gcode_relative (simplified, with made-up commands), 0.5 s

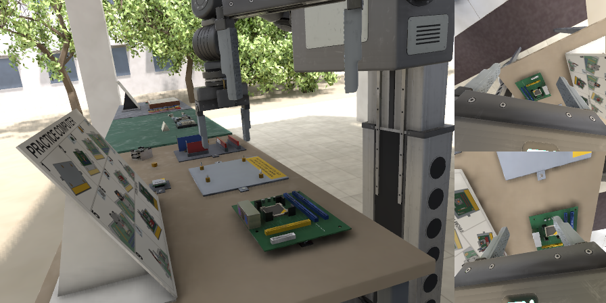R 436 -7 165, 0 0 -100, -99 13 0, 86. L 510 369 304, 0 0 -100, 69 -73 0, 110. Base. Camera 704 664 334, -36 -90 -26, -91 40 -11

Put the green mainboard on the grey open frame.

T1 G91 G1 X15.1 Y94.6 Z-66.9 A-0.1 B-0.3 C-0.5 S37.5
